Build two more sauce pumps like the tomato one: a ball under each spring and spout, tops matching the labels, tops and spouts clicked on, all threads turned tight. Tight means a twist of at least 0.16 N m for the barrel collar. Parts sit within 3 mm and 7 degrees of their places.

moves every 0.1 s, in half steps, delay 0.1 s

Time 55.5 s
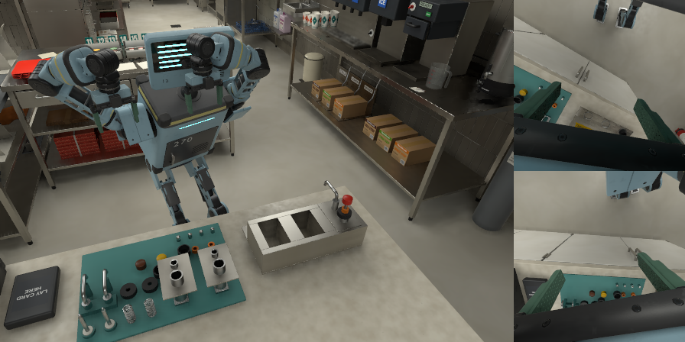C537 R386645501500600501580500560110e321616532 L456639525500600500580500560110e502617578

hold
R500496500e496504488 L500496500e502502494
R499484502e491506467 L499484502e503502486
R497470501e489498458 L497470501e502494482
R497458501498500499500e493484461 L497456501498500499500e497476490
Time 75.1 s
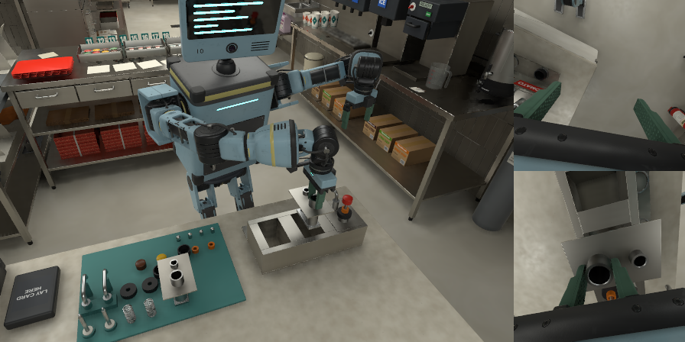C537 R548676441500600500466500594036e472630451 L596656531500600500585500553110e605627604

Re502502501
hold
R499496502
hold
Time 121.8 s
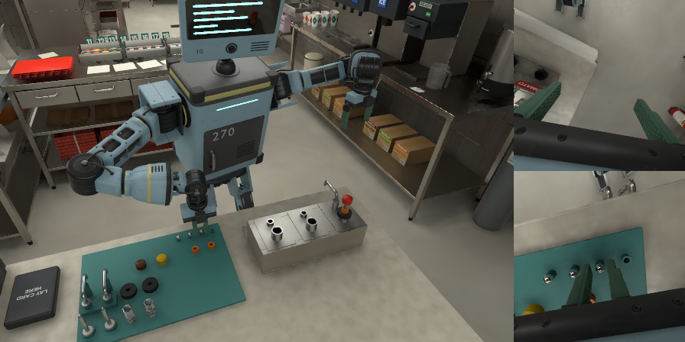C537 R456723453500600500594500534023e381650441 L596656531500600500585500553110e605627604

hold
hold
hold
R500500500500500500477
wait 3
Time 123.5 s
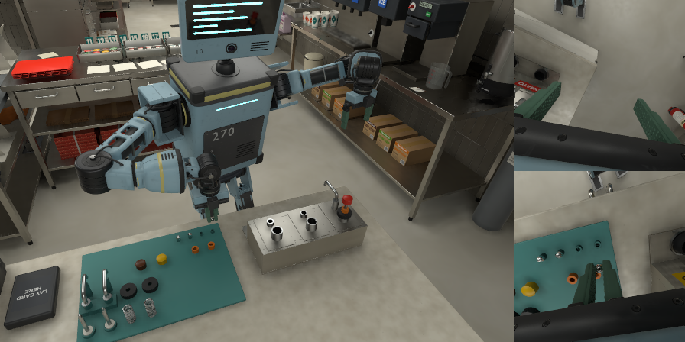C537 R472704453500600500594500534012e400643434 L596656531500600500585500553110e605627603

R604464501
R604468501e606480493
R606472499
R606474499
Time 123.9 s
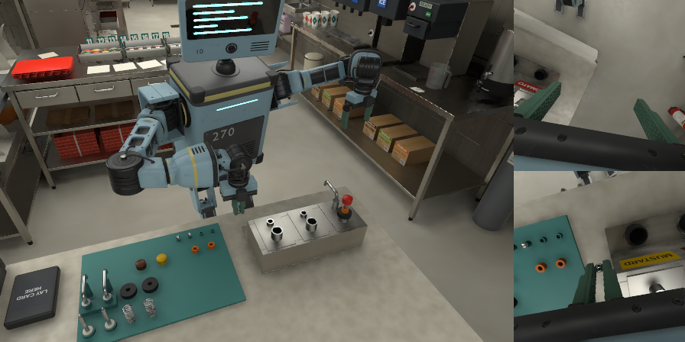C537 R495696453499600500594500534012e424639432 L596656531500600500585500553110e605627604

R606478501
R608478500
R608482500
R606486499e598488535
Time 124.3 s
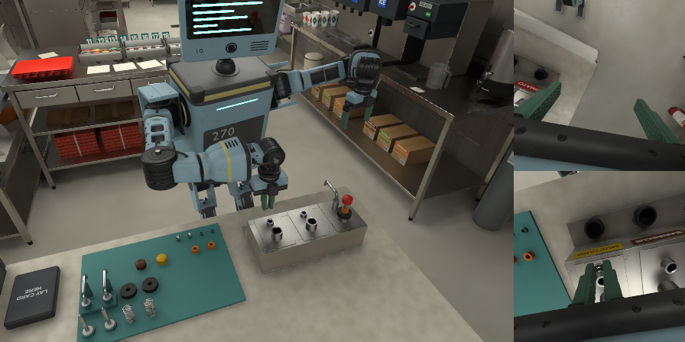C537 R519692454499600501594500534012e446638436 L596656531500600500585500553110e605627604

R601492497e590490538
R590498498e581496539
R566506498
R541508498
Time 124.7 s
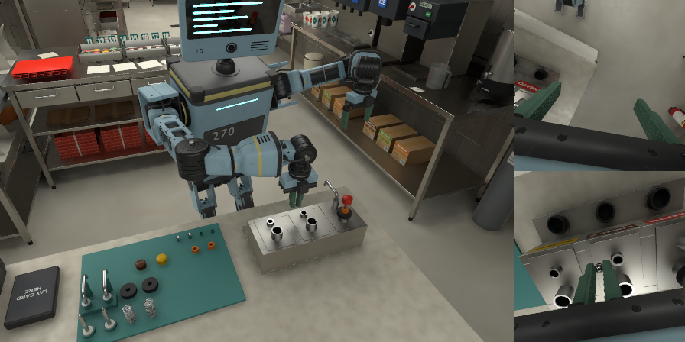C537 R539690454499600501594500534012e464637445 L596656531500600500585500553110e605627604

R520510498
R507508498
hold
R501502498
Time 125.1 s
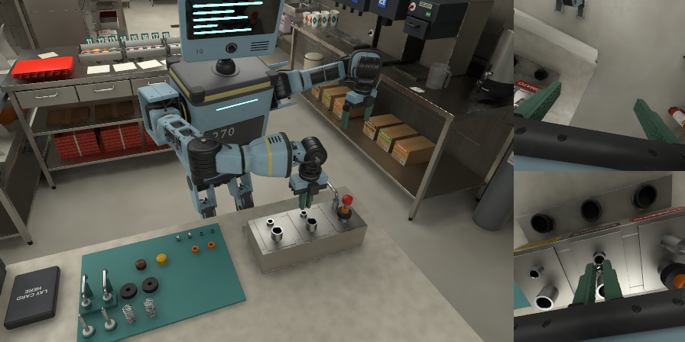C537 R544692454500600500594500534012e466637446 L596656531500600500585500553110e605627604

hold
hold
R500512500
R499524502
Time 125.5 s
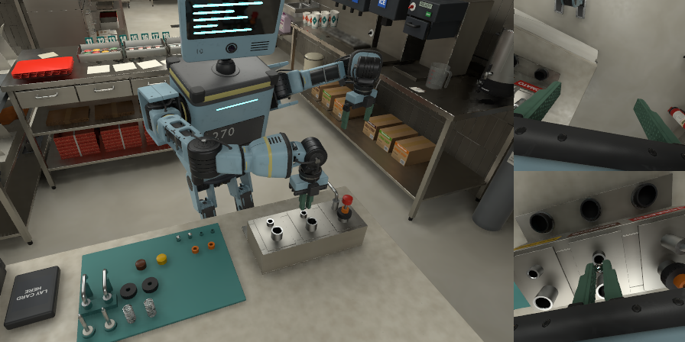C537 R544692454500600500594500534012e466638446 L596656531500600500585500553110e605627604

R499526502
R498518499
R498510499
R500504500
